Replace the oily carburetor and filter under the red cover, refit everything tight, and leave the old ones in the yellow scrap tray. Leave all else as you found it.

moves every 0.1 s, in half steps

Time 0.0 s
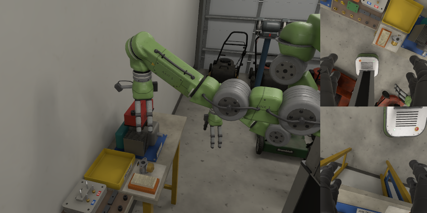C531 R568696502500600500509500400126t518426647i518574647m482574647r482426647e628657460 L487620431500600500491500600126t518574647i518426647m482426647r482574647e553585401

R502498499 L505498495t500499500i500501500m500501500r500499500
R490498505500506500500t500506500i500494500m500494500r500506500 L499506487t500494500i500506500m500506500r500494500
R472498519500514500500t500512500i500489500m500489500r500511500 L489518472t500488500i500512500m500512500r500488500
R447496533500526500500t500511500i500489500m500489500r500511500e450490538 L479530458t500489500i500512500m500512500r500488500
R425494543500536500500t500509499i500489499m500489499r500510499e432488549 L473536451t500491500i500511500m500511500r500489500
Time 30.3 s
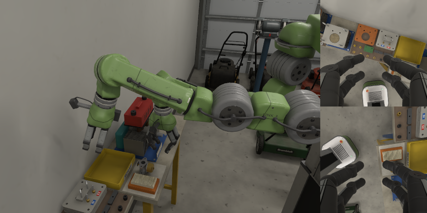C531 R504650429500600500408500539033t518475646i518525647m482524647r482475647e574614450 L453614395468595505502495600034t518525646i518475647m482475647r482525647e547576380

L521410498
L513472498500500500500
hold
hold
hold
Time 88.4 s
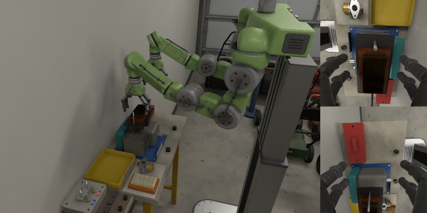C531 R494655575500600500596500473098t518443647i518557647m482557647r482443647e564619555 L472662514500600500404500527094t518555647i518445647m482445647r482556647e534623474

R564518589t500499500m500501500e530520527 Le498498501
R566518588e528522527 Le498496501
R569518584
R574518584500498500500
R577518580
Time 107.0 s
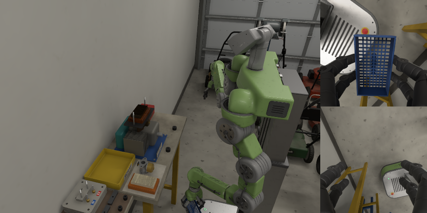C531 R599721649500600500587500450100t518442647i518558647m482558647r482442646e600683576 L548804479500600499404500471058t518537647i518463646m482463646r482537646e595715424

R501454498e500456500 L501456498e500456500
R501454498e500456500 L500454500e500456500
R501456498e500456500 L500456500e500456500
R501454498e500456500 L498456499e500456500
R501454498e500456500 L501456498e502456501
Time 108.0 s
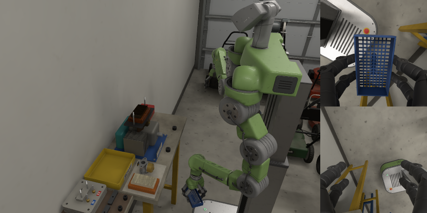C531 R599699649500600500587500450100t518442647i518558647m482558647r482442646e600660576 L548782479500600499404500471058t518537647i518463646m482463646r482537646e595692424

R501454498e500456500 L501456498e500456500
R501454498e500456500 L501456498e500456500
R501456498e500456500 L501456498e500456500
R501456498e500458500 L501458498e500456500
R501454498e500456500 L500456500e500456500
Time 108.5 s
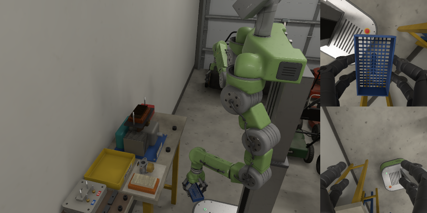C531 R599687649500600500587500450100t518442647i518558647m482558647r482442646e601649576 L549770479500600499404500471058t518537647i518463646m482463646r482537646e595681424

R501454498e500456500 L500456500e500456500
R501454498e500456500 L499456498e500456500
R499456498e500456500 L501456498e502456501
R499458498e500458500 L501458498e500456500
R501464496e500464500 L501464498e499458502
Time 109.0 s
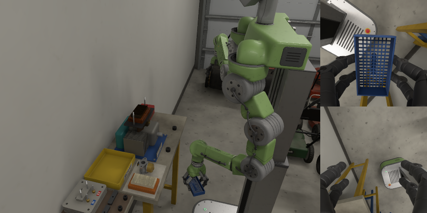C531 R599676649500600500587500450100t518442647i518558647m482558647r482442646e600638576 L549758479500600499404500471058t518537647i518463646m482463646r482537646e595670424

R501470498e500470500 L501472498e499462504
R501476498e500476500 L500478500e499474502
R501484498e500484500 L500484500e500486500
R501492498 Le502494501
hold
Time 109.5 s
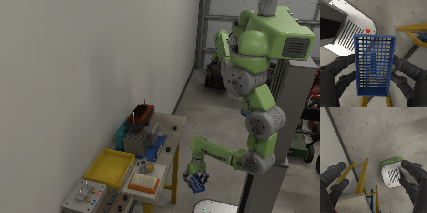C531 R599671649500600500587500450100t518442647i518558647m482558647r482442646e601633576 L549753479500600499404500471058t518537647i518463646m482463646r482537646e595664424

hold
hold
R508502500502494492500t500505500i500496500m500495500r500505500 L502482501499502496500
R517508505506486481500t500511500i500490500m500490500r500511500 L505464504498504493500
R526512512509478469500t500512500i500488500m500488500r500513500 L509442507499504489500
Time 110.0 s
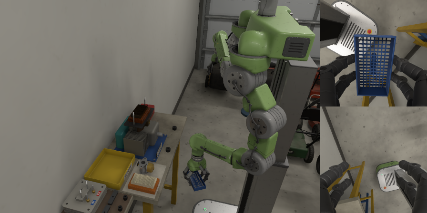C531 R602672650509600503589493456087t518449647i518552647m482552647r482449646e600633576 L549749480503600499404503473058t518537647i518463646m482463646r482537646e595663425

R534512520514472460500i500488500m500488500r500513500 L510426509499506487500
R538506528516468452500t500504500i500488500m500488500r500512500 L506412514502506486500
R539498530517464449500t500503500i500488500m500488500r500512500 L501402517502508486500
R534486535518462445500t500505500i500488500m500488500r500512500 L495396517503506490500
R527474537518464445500t500507500i500488500m500488500r500512500 L489398518504504495500
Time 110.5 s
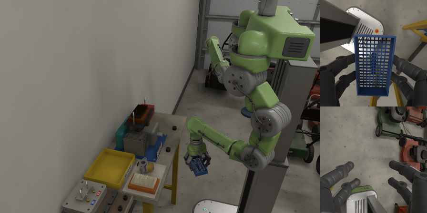C531 R611672658542588521590463478063t518457647i518536647m482536647r482465646e596640572 L550727483512599500403512478058t518537647i518463646m482463646r482537646e594660427

R518464538518464445500t500510500i500489500m500489500r500506500 L480400513504502499500
R512454539518462443500t500512500i500495500m500495500r500505500 L467404507505500505500
R500444537520462443500t500512500i500496500m500496500r500504500 L450416494501494513500
R489438532520464443500t500502499i500494499m500495499r500506499 L435430481494488519500
R477430529518466443500t500505498i500487497m500487497r500513497 L424448468488484526500
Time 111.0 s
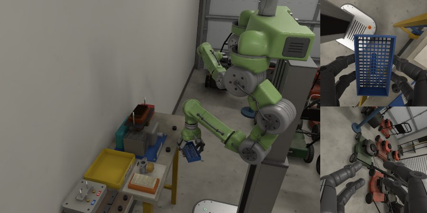C531 R613659669566554552566425494038t518472647i518525647m482525646r482475646e594645566 L539705484505600502403505475058t518537647i518463646m482463646r482537646e593656432

R468426526518466443500t500502500i500499500m500499500r500501500 L418466458483482530500
R455422520518468443500t500508499i500495499m500495499r500505499 L416474451480484534500
R446422514518470445500t500502501i500506502m500506502r500494502 L414474450479488536500
R440424506517472447500i500505501 L414472450477492535500
R438424499519474449500t500498501m500505501 L417470449477494535500
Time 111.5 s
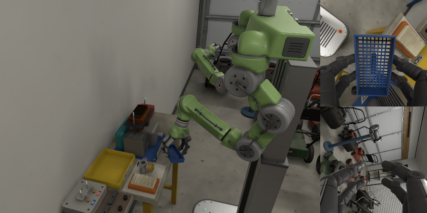C531 R599637675563507577520402493032t518476647i518524647m482524647r482476647e593649560 L515696470475595483411470465058t518537647i518463646m482463646r482537646e590656436

R434426491518478451500 L421466450477494535500
R431430486518482453500 L423462449476496535500
R430432482518484457500 L424454451476496535500
R430436476518486459500 L427450450476496533500
R430436468519490462500 L431446451474498534500
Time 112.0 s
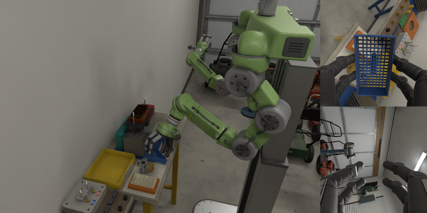C531 R580618671547473584483404478034t518475647i518525647m482525647r482475647e593650556 L495684457451579463425440471058t518537647i518463646m482463646r482537646e587657439

R431436464521492464500 L435442452472498533500
R435436458523494465500 L438436455472498533500
R436440455522496467500 L440432456472498532500
R435442450524498467500 L444428457470500531500
R438442449525498470500 L449424460468500530500
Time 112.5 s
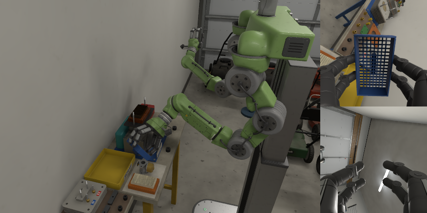C531 R562602659532445577458419459034t518475647i518525647m482525647r482475647e592652554 L479666445434551446445417489058t518537647i518463646m482463646r482537646e584659442

R438446447525498470500 L455420462466500530500
R437448443525498470500 L456416465466498530500
R437450438525500470500 L461414470466500530500
R439454437527500472500 L466412474465500529500
R440460435527502472500 L472410475461498526500
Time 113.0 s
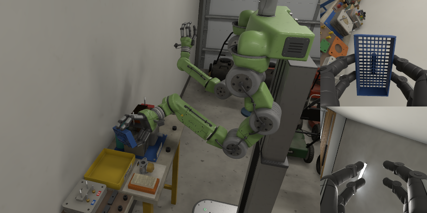C531 R545589644514423563440443444034t518475647i518525647m482525647r482475647e591653552 L468643437426515435467407516058t518537647i518463646m482463646r482537646e579661445

R441462431527502472500 L475406478461498526500
R441464429529502473500 L480404482459498526500
R440468427529502473500 L485404485457496525500i500529492m500527494
R440472425528502475500 L491402487454492522500
R443476423530502475500 L497400489454488522500
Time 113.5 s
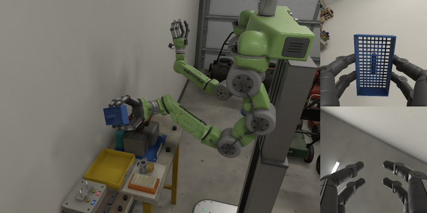C531 R528581624495410542429473435034t518475647i518525647m482525647r482475647e590654551 L463617433430474434484415550058t518537647i518463646m482463646r482537646e574662448

R443480421532504476500 L510402486454484524500
R443484421532506474500 L523406486453478526500
R444490419532506474500 L534408491451474526500
R444494419532504474500 L537410500448472522500
R447498418534506476500 L540412514446472522500
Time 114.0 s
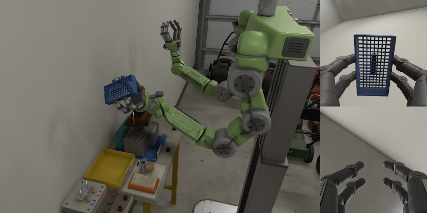C531 R512578603476404517424508436034t518475647i518525647m482525647r482475647e590655550 L470592432452434442485441579058t518537647i518463646m482463646r482537646e569663449

R447504418536508475500 L540418526442472521500
R446512420537508473500 L538426540440472520500
R445518422539510474500 L533438553439472516500
R447526424543512475500 L527450566438474513500
R446532428545514473500 L520462574436474513500
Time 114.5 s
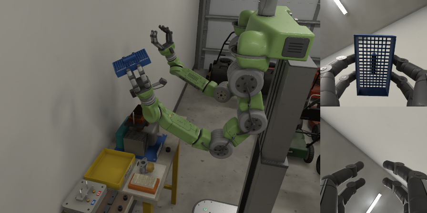C531 R497583581455411488424545453034t518475647i518525647m482525647r482475647e589656550 L478575446474406477469486594058t518537647i518463646m482463646r482537646e565664449

R447540431548514472500 L511476584437476511500
R450548434549510473500 L501492592436476507500
R456554435549504474500 L492506593438478505500
R461558435550498477500e490492507 L486518592439482503500
R469562435548492478500e487492511 L481528588444486500500
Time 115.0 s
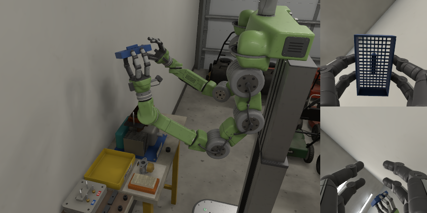C531 R484597563437435457435574483034t518475647i518525647m482525647r482475647e588656551 L476575471478406525451533581058t518537647i518463646m482463646r482537646e561664449

R475566435546484478500e482494512 L477536587446488499500
R483572437542476477500e477496514 L478544585448490500500
R490574441541470474500e472494517 L481548582450494500500
R501580446536464469500e471492521 L485554581450500500500
R512578449531458463500e467490522 L492558579452506501500
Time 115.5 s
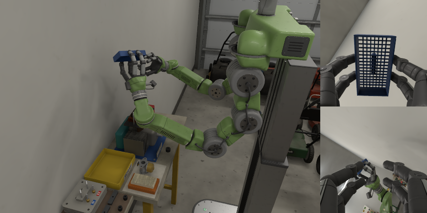C531 R481618547441469425455589498034t518475647i518525647m482525647r482475647e583655554 L470588494475425561447564556058t518537647i518463646m482463646r482537646e558663449

R525572457526454460500e464488525 L500564573452514501500
R535566466521452456500e461488526 L507568569452520501500
R540550476513456454500e464488525 L515572563453524497500
R540534484506460456500e467488520 L521576558454530493500
R534516491502470465500e472488517 L527580549455534489500
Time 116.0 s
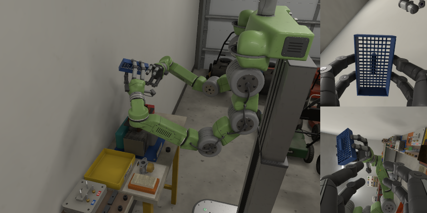C531 R489633539467497406491600500034t518475647i518525647m482525647r482475647e575652559 L472608511488456589458583535058t518537647i518463646m482463646r482537646e553662449

R526506497501478475500 L533582543454538485500
R515500498500488485500 L541582531455542477500
L544576519456544471500
L543566508459540468500
L541552501465536469500
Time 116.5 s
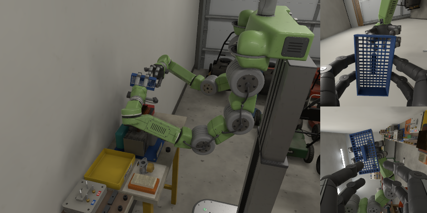C531 R492633539474500404500600500034t518475647i518525647m482525647r482475647e572651560 L482629518514491599488599511058t518537647i518463646m482463646r482537646e546660450

L533536495472528473500
L524522495481520480500
L514510496
L509502498497504497500
hold
